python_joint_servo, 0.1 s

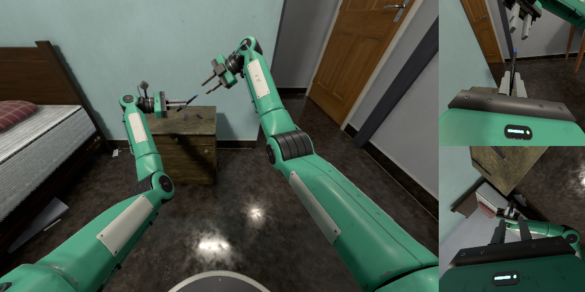R joints 80 -9 -10 43 -122 96 73, 788 63 751, 6 78 -62, -62 -46 -64, 28. L joints 60 -7 33 65 54 -102 92, 795 167 674, 30 -95 -9, -89 -25 -37, 10. Torso joints 183. Camera 140 1 984, 76 1 -64, 1 -100 0
right.servo_j([1.405, -0.156, -0.172, 0.752, -2.133, 1.679, 1.273])
right.gripper.move(0.028)
left.servo_j([1.046, -0.130, 0.578, 1.140, 0.947, -1.787, 1.602])
left.gripper.move(0.010)
torso.move(0.183)

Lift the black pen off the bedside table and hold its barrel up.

right.servo_j([1.404, -0.156, -0.172, 0.754, -2.134, 1.678, 1.279])
left.servo_j([1.027, -0.121, 0.529, 1.161, 1.001, -1.773, 1.621])
left.gripper.move(0.006)
